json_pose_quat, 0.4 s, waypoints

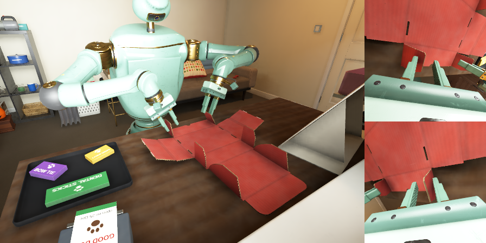R 466 -56 46, 12 42 -90, -3 -90 -43, 36. L 461 125 69, 14 -42 -90, 5 -90 43, 36. Base. Camera 1082 -344 404, -78 43 -45, 48 88 0
{"right": {"position": [0.466, -0.056, 0.046], "rotation": [0.217, -0.974, 0.028, -0.053], "gripper": 0.036}, "left": {"position": [0.461, 0.125, 0.069], "rotation": [0.220, 0.973, 0.041, 0.061], "gripper": 0.036}, "base": [0.000, 0.000, 0.000]}

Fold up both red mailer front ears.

{"right": {"position": [0.466, -0.047, 0.051], "rotation": [0.204, -0.977, 0.027, -0.054]}, "left": {"position": [0.462, 0.094, 0.026], "rotation": [0.222, 0.972, 0.041, 0.062]}}
